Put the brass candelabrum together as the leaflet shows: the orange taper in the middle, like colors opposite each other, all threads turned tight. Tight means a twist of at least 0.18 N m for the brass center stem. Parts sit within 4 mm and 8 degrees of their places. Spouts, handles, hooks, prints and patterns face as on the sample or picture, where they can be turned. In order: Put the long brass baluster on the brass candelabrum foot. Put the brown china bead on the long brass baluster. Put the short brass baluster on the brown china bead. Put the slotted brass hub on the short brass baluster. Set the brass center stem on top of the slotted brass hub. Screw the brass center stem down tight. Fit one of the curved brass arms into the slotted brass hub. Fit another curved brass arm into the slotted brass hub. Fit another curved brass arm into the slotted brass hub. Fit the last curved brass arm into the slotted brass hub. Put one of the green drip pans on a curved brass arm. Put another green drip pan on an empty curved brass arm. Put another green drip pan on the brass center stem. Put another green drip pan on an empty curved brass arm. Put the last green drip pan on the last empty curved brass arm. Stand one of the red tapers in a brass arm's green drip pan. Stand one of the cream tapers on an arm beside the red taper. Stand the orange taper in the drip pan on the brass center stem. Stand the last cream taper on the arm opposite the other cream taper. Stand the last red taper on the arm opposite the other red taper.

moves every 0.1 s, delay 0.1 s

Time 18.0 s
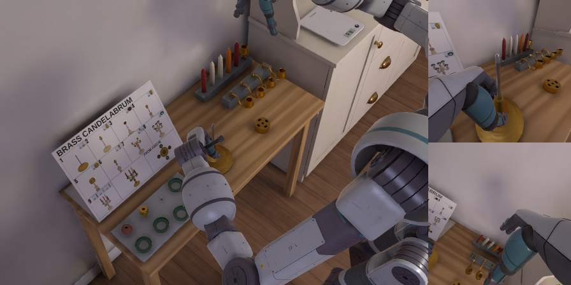C552 R532751565500600501425499566119t521486652i530630654m506630655e648754579 L498855513544588520544498410034t522469653i529415654m506415654e524804372

hold
Lt500501500i500499500m500498500
Li500498500
Lt500505500i500495500m500495500
Lt500508500i500491500m500493500
Lt500506500i500494500
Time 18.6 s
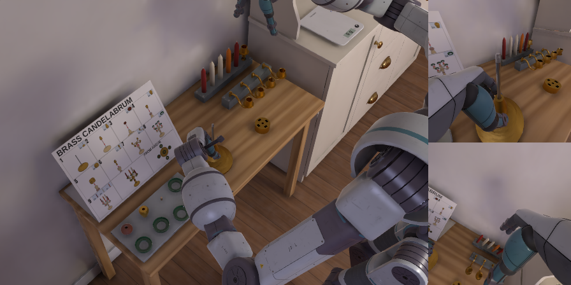C552 R532751565500600501425499566119t521486652i530630654m506630655e647754579 L498855513544588519544498410038t522472653i529413654m506413654e524804372

hold
hold
Lm500499500
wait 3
L496492498t500502500i500498500m500498500
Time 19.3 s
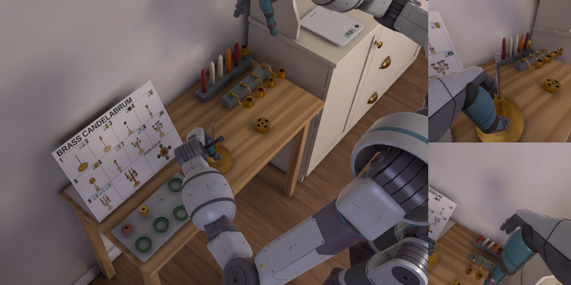C552 R532751565499600501425499566119t521486652i530630654m506630655e647754579 L498855513544588519544498410052t522478653i529406654m506406654e524804372

L491482496
L484469493
L480462490
L474463484500501501500e481480488
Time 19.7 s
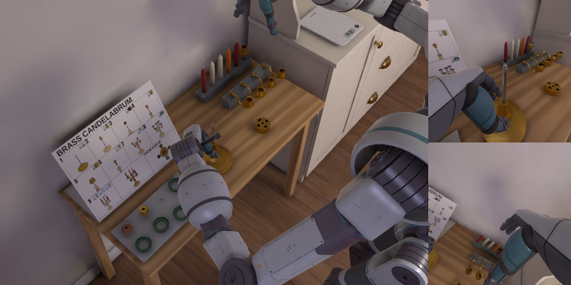C552 R532751565499600501425499566119t521486652i530630654m506630655e647754579 L494848512544588519544498410055t522480653i529404654m506404654e521801370

L472471478499502502500
L468481470498502504500
L465487466498502505500
L465493464498502505500
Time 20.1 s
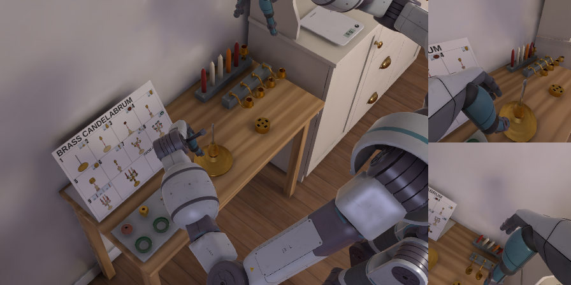C552 R532751565499600501425499566119t521486652i530630654m506630655e648754579 L481835502541590518543498410056t522480653i529404654m506404654e514793364

L466497463498502505500
L467500463497503506500
L467502463497503506500
L468505462498502506500
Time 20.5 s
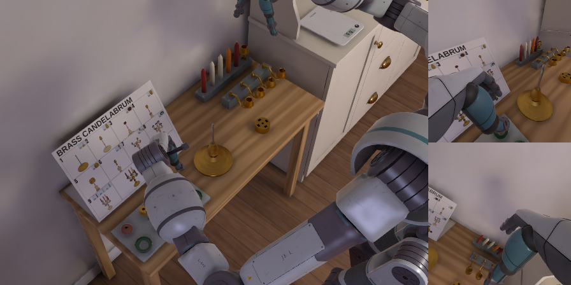C552 R532751565499600501425499566119t521486652i530630654m506630655e647754579 L466833486533593513540499408056t522480653i529404654m506404654e511786354

L468507462498502507500
L468508462497502507500
L469509462497502507500
L469511462498502506500
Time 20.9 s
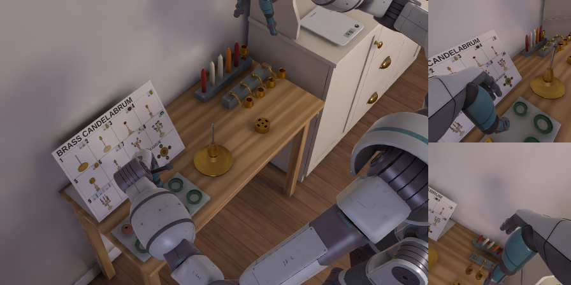C552 R532751565499600501425499566119t521486652i530630654m506630655e647754579 L451836469524597509537499407056t522480653i529404654m506404654e510780346

L469513462498502506500
L470515463498502506500
L470517464498502506500e499493492
L473518467498502505500
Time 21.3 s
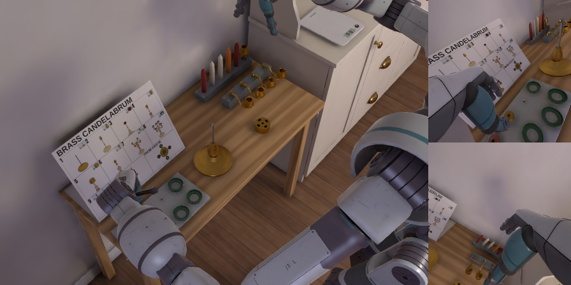C552 R532751565499600501425499566119t521486652i530630654m506630655e648754579 L437841452516599506534500406056t522480653i529404654m506404654e510777341

L478519472499501504500
L487519483499501502500
L495517494
L500509500
